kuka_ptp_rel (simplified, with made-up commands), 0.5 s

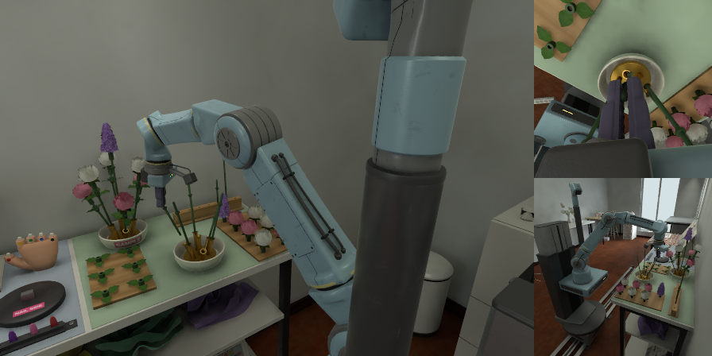R joints -21 34 -10 70 -17 87 -64, 631 155 172, 6 4 -100, 76 -66 1, 5. Torso joints 356. Base. Camera -179 392 534, 76 -55 -35, -59 -81 0

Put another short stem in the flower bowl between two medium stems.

PTP_REL {A1 -0.72, A2 -0.68, A3 0.11, A4 2.99, A5 -0.28, A6 -1.53, A7 0.70}
GRIP(0.0)
